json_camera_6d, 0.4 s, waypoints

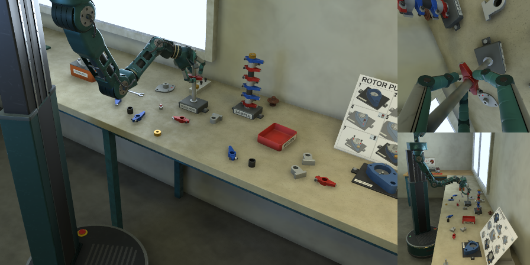R -13 -253 2038, 41 48 78, -90 35 26, 31, tips 0 -20 151, 25 14 152, -20 11 151. Base. Camera 1037, 2 -85 -53
{"arm": {"position": [-0.013, -0.253, 2.038], "rotation": [0.144, 0.809, -0.570, -0.900, 0.346, 0.264], "gripper": 0.031, "thumb": [0.000, -0.020, 0.151], "index": [0.025, 0.014, 0.152], "middle": [-0.020, 0.011, 0.151]}, "base": [0.000, 0.000, 0.000]}

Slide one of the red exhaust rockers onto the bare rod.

{"arm": {"position": [-0.014, -0.196, 2.075], "rotation": [0.142, 0.810, -0.569, -0.901, 0.345, 0.265], "gripper": 0.028, "thumb": [0.000, -0.019, 0.151], "index": [0.022, 0.012, 0.151], "middle": [-0.020, 0.012, 0.151]}, "base": [0.000, 0.000, 0.000]}
